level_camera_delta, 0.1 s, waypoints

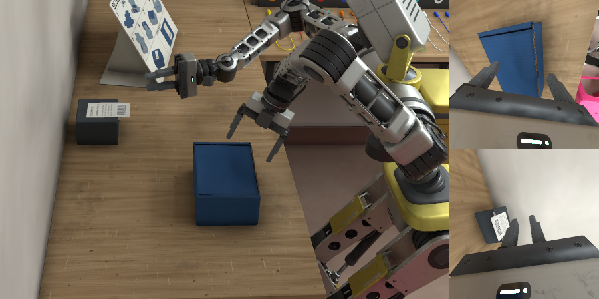R -144 919 1636, -94 7 -34, -6 -100 -2, 24. L 115 961 1423, -37 93 -5, 89 34 -32, 100. Base. Camera 1093, 3 57 82, 100 -5 0

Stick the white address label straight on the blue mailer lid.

R484514517498525506500 L500500500500500501500 B499500500
